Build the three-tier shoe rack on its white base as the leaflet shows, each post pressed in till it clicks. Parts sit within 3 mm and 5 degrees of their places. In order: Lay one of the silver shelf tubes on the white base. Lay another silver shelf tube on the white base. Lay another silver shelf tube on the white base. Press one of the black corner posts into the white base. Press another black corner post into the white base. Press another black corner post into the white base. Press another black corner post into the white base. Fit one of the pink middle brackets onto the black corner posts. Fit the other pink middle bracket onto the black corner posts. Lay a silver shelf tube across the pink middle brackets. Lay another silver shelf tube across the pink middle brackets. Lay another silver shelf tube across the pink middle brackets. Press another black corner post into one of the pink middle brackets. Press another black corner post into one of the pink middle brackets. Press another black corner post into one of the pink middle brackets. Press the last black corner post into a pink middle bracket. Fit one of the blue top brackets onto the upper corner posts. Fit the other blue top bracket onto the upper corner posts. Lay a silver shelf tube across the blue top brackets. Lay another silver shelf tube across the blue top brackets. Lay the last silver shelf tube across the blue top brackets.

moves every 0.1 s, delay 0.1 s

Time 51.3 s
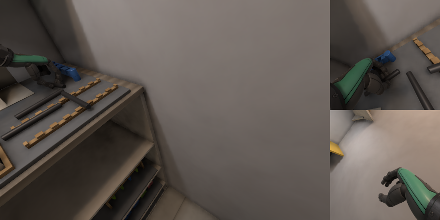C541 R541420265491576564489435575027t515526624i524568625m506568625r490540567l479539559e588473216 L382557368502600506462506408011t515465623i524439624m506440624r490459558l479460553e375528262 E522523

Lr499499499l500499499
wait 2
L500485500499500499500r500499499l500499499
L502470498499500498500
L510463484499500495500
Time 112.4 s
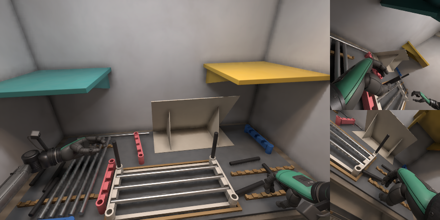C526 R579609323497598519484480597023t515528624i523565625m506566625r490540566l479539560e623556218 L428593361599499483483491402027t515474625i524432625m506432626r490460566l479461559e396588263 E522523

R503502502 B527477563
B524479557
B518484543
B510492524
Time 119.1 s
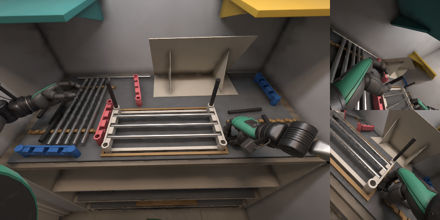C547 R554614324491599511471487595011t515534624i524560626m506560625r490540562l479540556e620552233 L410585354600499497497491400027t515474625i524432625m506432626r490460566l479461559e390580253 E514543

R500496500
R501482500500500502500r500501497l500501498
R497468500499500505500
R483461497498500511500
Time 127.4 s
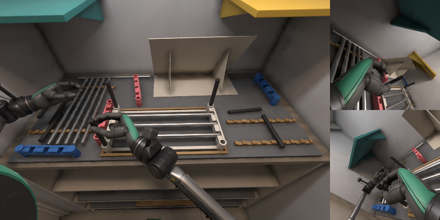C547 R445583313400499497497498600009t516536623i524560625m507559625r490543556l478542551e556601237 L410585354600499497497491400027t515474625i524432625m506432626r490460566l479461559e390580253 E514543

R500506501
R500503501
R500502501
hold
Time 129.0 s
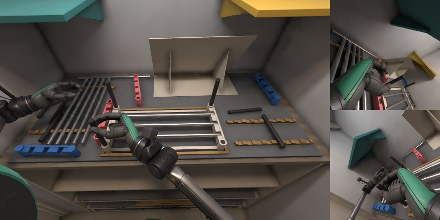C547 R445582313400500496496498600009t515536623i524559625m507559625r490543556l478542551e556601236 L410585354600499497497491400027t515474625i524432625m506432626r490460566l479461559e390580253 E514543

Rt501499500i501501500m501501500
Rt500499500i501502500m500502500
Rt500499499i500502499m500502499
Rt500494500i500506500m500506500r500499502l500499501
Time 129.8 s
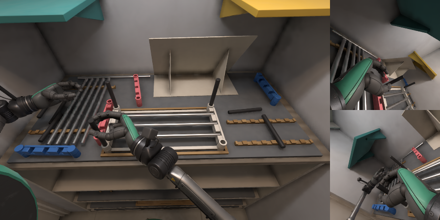C547 R445582313400500496496498600028t515525624i524568625m507568625r490540560l478539555e556601236 L410585354600499497497491400027t515474625i524432625m506432626r490460566l479461559e390580253 E514543

Rt500501500r500501503l501499502
R504499500r500500502l500500502
R517497500500500497500r500500502l500500502
R533495502500499494500
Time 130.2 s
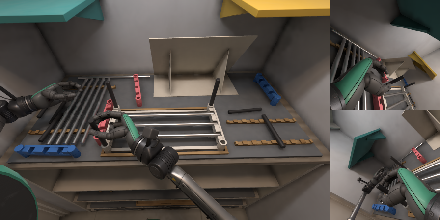C547 R446582313400500496496498600027t515526624i524568625m506568625r490541565l479539558e556601236 L410585354600499497497491400027t515474625i524432625m506432626r490460566l479461559e390580253 E514543

R547495507500498490500
R555497511500496486500
R557499514501494483500
R557501516501493482500
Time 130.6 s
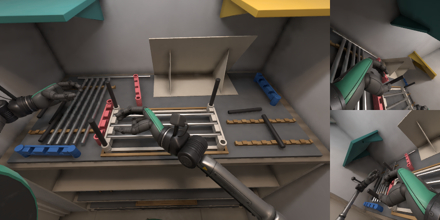C547 R465581316402516493493499600027t515526624i524568625m506568625r490541566l478539559e574596241 L410585354600499497497491400027t515474625i524432625m506432626r490460566l479461559e390580253 E514543

R556502517501494482500
R557502517501494482500
R557502515501495481500e539456506
R557502515502496481500e530464499
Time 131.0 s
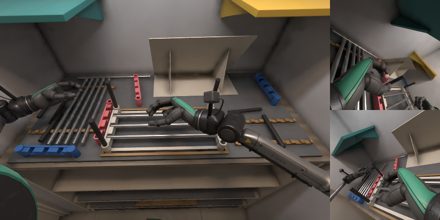C547 R488583323409540486485500599027t515526624i524568625m506568625r490541566l478539559e598576251 L410585354600499497497491400027t515474625i524432625m506432626r490460566l479461559e390580253 E514543

R555502513502498480500
R554502513502499479500
R553502512502500479500
R552503512502500479500
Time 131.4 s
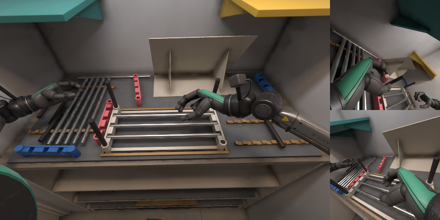C547 R511585329425564486483501598027t515526624i524568625m506568625r490541566l478539559e608563250 L410585354600499497497491400027t515474625i524432625m506432626r490460566l479461559e390580253 E514543

R551504514502501480500
R551506517503501480500
R551509520503501480500
R550511522503501480500
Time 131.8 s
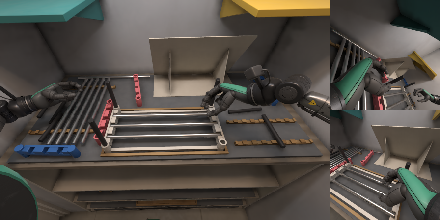C547 R533587336445583490484502599027t515526624i524568625m506568625r490541566l478539559e613555248 L410585354600499497497491400027t515474625i524432625m506432626r490460566l479461559e390580253 E514543

R549513525503501480500
R547514527503501481500
R546515529503501482500
R545516530503500482500
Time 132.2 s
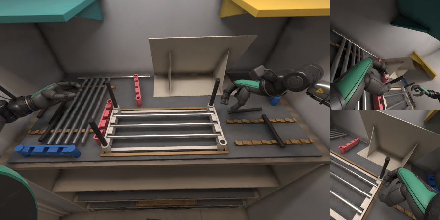C547 R551592345466594494486501599027t515526624i524568625m506568625r490541566l478539559e613552250 L410585354600499497497491400027t515474625i524432625m506432626r490460566l479461559e390580253 E514543

R544517530503500482500
R541519528504500482500
R531522521503501485500
R519522513502500489500
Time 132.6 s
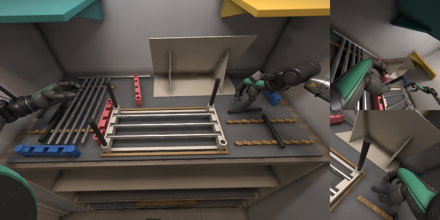C547 R570600357490599498486501599027t515526624i524568625m506568625r490541566l478539559e610551256 L410585354600499497497491400027t515474625i524432625m506432626r490460566l479461559e390579253 E514543

R507515506501500494500
R502506501501500497500
hold
hold
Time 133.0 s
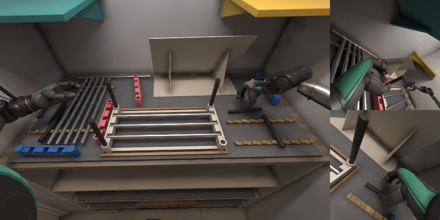C547 R576606361501600500486500599027t515526624i524568625m506568625r490541566l478539559e608552258 L410585354600499497497491400027t515474625i524432625m506432626r490460566l479461559e390579253 E514543

R500501500
R500506501
R500513500
R499517500
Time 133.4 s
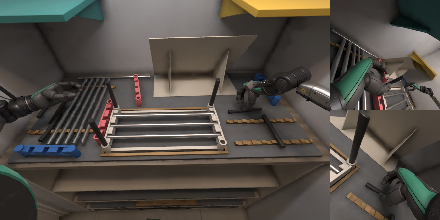C547 R576607361501600500487500599027t515526624i524568625m506568625r490541566l478539559e608553258 L410585354600499497497491400027t515474625i524432625m506432626r490460566l479461559e390580253 E514543

R499518500
R500516500
R501514499501501500500
R500508500
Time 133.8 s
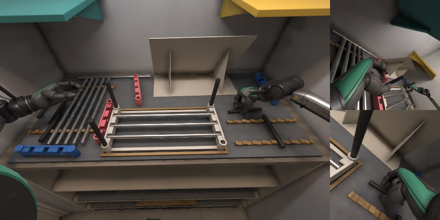C547 R576614361501600500487500599027t515526624i524568625m506568625r490541566l478539559e606555258 L410585354600499497497491400027t515474625i524432625m506432626r490460566l479461559e390579253 E514543

hold
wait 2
Rt500504500i500495500m500495500
hold
Rt500505500i500495500m500495500
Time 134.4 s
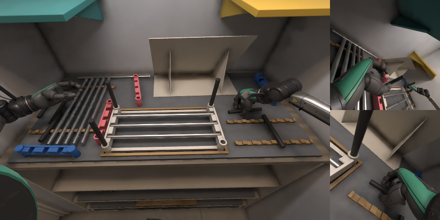C547 R576616361501600501487499599026t515526624i524567625m506566625r490541566l478539559e606556258 L410585354600499497497491400027t515474625i524432625m506432626r490460566l479461559e390580253 E514543

Rt500505500i500495500m500495500
Ri500495500m500495500
Rt500505500i500495500m500495500
Rt500501500i500495500m500498500
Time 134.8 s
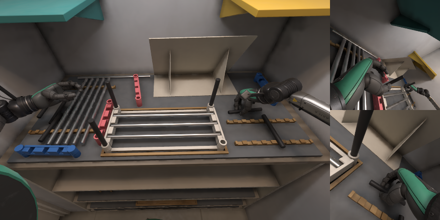C547 R576615361501600501487499599015t515530625i524560625m506560625r490541566l478539559e606556258 L410585354600499497497491400027t515474625i524432625m506432626r490460566l479461559e390580253 E514543

Rt500505499i500498499m500499499
Rt501511497i499496498m500496498r500500498l500500499
Rt502518494i498494497m500493496r500500497l501500497
Rt502519493i498493497m500492496
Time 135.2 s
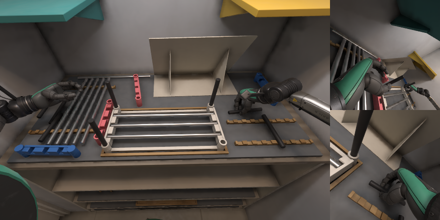C547 R576615361501600501487499599012t515531625i524558625m506558625r490541565l478539559e606556258 L410585354600499497497491400027t515474625i524432625m506432626r490460566l479461559e390580253 E514543

Rt502518494i498491497r500500497l501501497
Rm499491497r500500497
Ri499491497l500500498
Rr500500497l500500498
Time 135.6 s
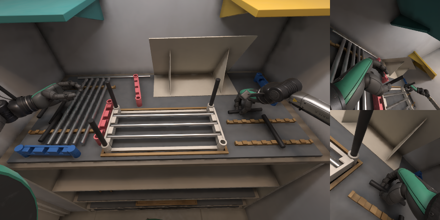C547 R576616361501600501487499599011t515533624i523558625m507558625r490541561l479540555e606556258 L410585354600499497497491400027t515474625i524432625m506432626r490460566l479461559e390580253 E514543

R500498500500500501500
R501485500500500503500r500501497l500501498
R500471498501501506500
R496463491503503511500
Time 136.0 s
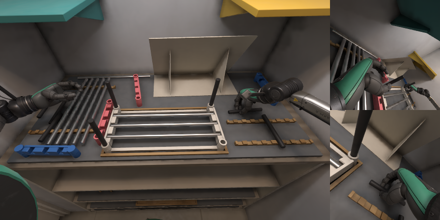C547 R576615361500600501487499599011t515532624i524558625m506558625r490541559l479540553e607556258 L410585354600499497497491400027t515474625i524432625m506432626r490460566l479461559e390580253 E514543

R490463483504505515500m499491496r499501499l500501499
R485467476505506517500
R482471471506507518500
R480475469506507518500
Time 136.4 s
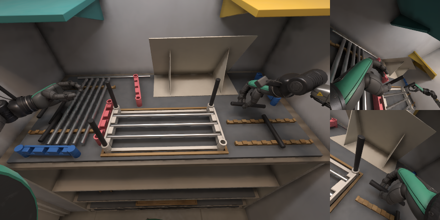C547 R571599356481598507494492600011t515532624i524558625m506558626r490542557l478541551e613553250 L410585354600499497497491400027t515474625i524432625m506432626r490460566l479461559e390580253 E514543

R480475468506506518500
R479476468506506518500
R480478469506506518500
R481479469505505519500
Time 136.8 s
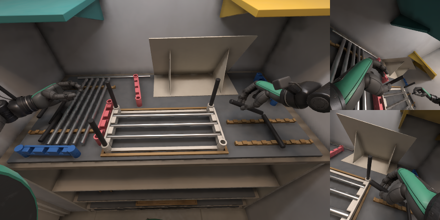C547 R563589343459589518506484598011t515532624i524558625m506558626r490542556l478541551e620551235 L410585354600499497497491400027t515474625i524432625m506432626r490460566l479461559e390579253 E514543

R482480470505503519500
R483482471505502519500
R485485472505502519500
R487488475504502520500
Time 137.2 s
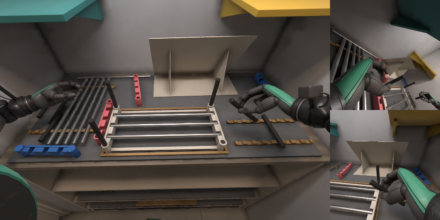C547 R554580331439574526517479596011t515532624i524558625m506558626r490542556l478541551e623547222 L410585354600499497497491400027t515474625i524432625m506432626r490460566l479461559e390580253 E514543

R489490478503501520500
R490493482502500520500
R492496485501500520500
R493499488500500520500
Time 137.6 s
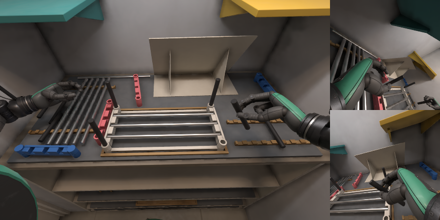C547 R549575322421554530524481595011t515532624i524558625m506558626r490542556l478541551e624543213 L410585354600499497497491400027t515474625i524432625m506432626r490460566l479461559e390580253 E514543

R494501490499500520500
R496503493499499520500
R497504495499500520500
R498505495499500520500e495516496
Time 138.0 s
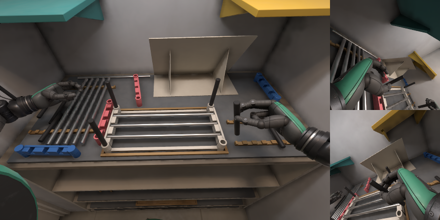C547 R546574318409530529527489596011t515532624i524558625m506558626r490542556l478541551e623547209 L410585354600499497497491400027t515474625i524432625m506432626r490460566l479461559e390580253 E514543

R497507495499500519500e495516497
R498512497500501516500e494518499
R498517498500501512500t501517495m500491495r500501499
R499512499501501507500
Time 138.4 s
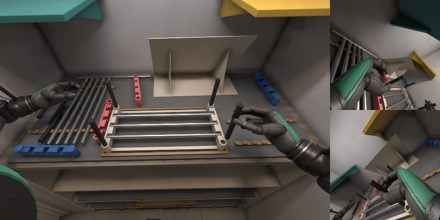C547 R544576316405506529529498596011t515532624i524558625m506558626r490542556l478541551e621555207 L410585354600499497497491400027t515474625i524432625m506432626r490460566l479461559e390580253 E514543

R500505499
hold
hold
hold
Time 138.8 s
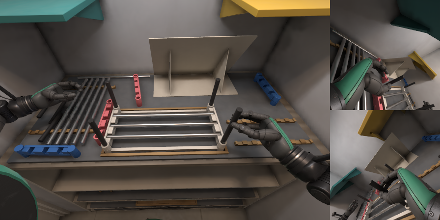C547 R544579316405500530530499595011t515532624i524558625m507558625r490543556l478542551e619558207 L410585354600499497497491400027t515474625i524432625m506432626r490460566l479461559e390580253 E514543

R500501501
R501503502
R501505502
R501506501
R500505500
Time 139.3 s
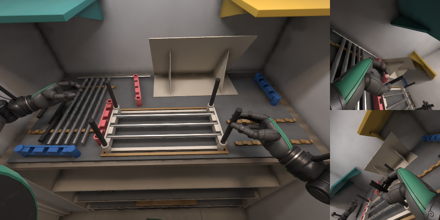C547 R545580316405500530530499595011t515532624i524558625m507558625r490543556l478542551e619558208 L410585354600499497497491400027t515474625i524432625m506432626r490460566l479461559e390580253 E514543

R500505499
R500505499
R500504500
R500503500
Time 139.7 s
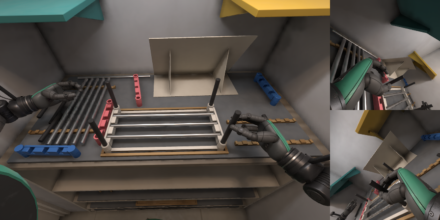C547 R545583316405500530530499595011t515532624i524558625m507558625r490543556l478542551e619559208 L410585354600499497497491400027t515474625i524432625m506432626r490460566l479461559e390580253 E514543

R500503500
hold
hold
hold
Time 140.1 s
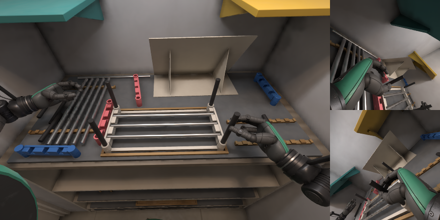C547 R545584316405500530530499595011t515532624i524558625m507558625r490543556l478542551e619560208 L410585354600499497497491400027t515474625i524432625m506432626r490460566l479461559e390579253 E514543

R500502500t503531486i497485494m498485492r500500501l500500501
R500506500t507547471i495476488m498477486
R500509500t509553463i494472485m498473482
R500510500i494471484m499472482l501500500
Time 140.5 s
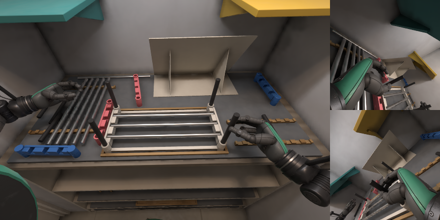C547 R545585316405500530530499595009t515534624i524558625m505558625r490543557l478542552e618561208 L410585354600499497497491400027t515474625i524432625m506432626r490460566l479461559e390580253 E514543

R500510500r500500499l501500499
R500509500
R500509499l500500499
R500511499
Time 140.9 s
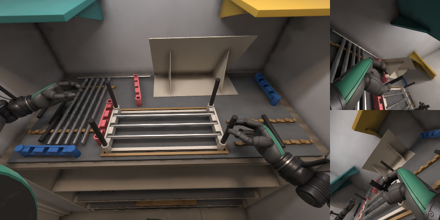C547 R545588316405500530530499595009t516534624i524558625m507558625r490543556l478542551e618562209 L410585354600499497497491400027t515474625i524432625m506432626r490460566l479461559e390580253 E514543

R500511500
R501510500
R501506500
R501503499
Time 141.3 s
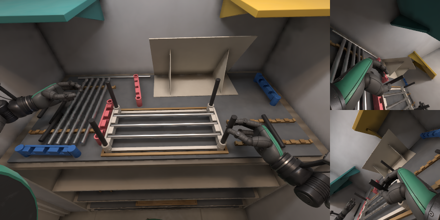C547 R545588317405499530530498595009t517535624i524558626m507558625r490543556l478542551e617563209 L410585354600499497497491400027t515474625i524432625m506432626r490460566l479461559e390580253 E514543

R501503500
Rt508551463m497472482
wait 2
R501506499
R501508499
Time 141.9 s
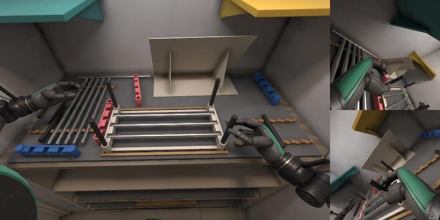C547 R545588316405500530530498595009t516535624i524558625m507558625r490543556l478542551e618563209 L410585354600499497497491400027t515474625i524432625m506432626r490460566l479461559e390580253 E514543

R500511499
R500514500
R501516500
R502517500
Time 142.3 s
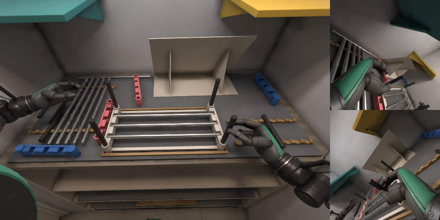C547 R545588317405499530530498595009t517535623i524558626m507558625r490543556l478542551e617564210 L410585354600499497497491400027t515474625i524432625m506432626r490460566l479461559e390580253 E514543

R501516499
hold
R501511500
R501507500
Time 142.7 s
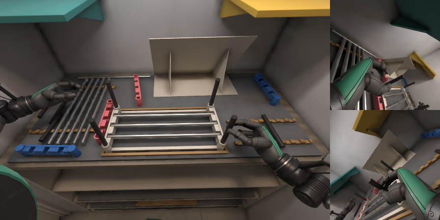C546 R545589317405498530530497595009t519535623i525559626m507558625r490543556l478542551e617564210 L410585354600499497497491400027t515474625i524432625m506432626r490460566l479461559e390580254 E514543

R501504500
R501502500
hold
hold
